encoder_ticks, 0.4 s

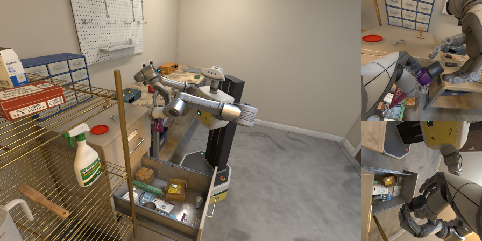R joints 102 37 -64 76 -45 79 50, 544 119 1093, 35 66 -66, -92 12 -38, 51, tips 13 17 134, 25 84 135, 7 84 135, -11 85 131. L joints 111 85 -90 113 143 -43 25, 559 165 1047, -34 -60 -72, -88 48 2, 37, tips 15 -26 133, 25 -79 135, 7 -81 135, -11 -86 131. Torso joints 519. Camera 886 1086 1578, -40 -77 -49, -90 42 6
3211,2468,1318,2909,1531,2951,2611,51,13,17,134,25,84,135,7,84,135,-11,85,131,3307,3016,1027,3338,3677,1556,2332,37,15,-26,133,25,-79,135,7,-81,135,-11,-86,131,519

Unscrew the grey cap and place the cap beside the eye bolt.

3208,2455,1313,2900,1526,2945,2607,50,13,17,134,25,84,135,6,84,135,-11,85,131,3308,3017,1026,3338,3676,1555,2333,23,15,-65,117,23,-56,129,6,-65,130,-10,-80,130,519
